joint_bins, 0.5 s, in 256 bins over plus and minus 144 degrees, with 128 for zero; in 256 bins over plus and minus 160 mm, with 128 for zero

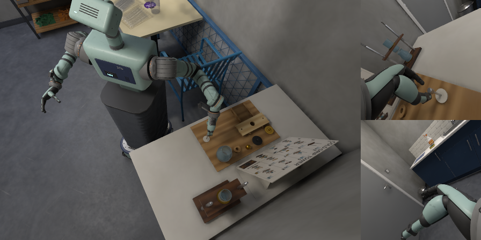R joints -46 37 17 139 67 -16 82, 295 -335 197, 67 73 -10, 69 -67 -27, 81, tips 13 -10 103, 18 89 104, 3 90 105. L joints -44 18 55 131 88 -85 7, 123 523 110, 0 0 -100, -96 -29 0, 13, tips 13 -21 105, 13 -58 106, 5 -37 62. Torso joints 292. Base. Camera 628 492 1115, -46 -13 -88, -31 95 3

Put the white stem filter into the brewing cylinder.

128 128 128 128 128 128 128 255 128 128 128 128 128 128 128 128 128 130 127 126 126 125 129 125 25 128 123 128 128 131 128 128 128 128 128 128 128 128
